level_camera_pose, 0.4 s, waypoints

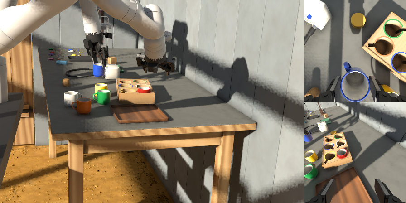R 33 319 1515, 9 64 77, 98 9 -18, 72. L -223 369 1883, 17 97 19, 73 0 -68, 54. Camera 502, 1 28 96, 100 -5 0
R508580629509564577598509482072 L444592721517597519573500432054

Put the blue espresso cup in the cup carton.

L450588717524597509536500407040
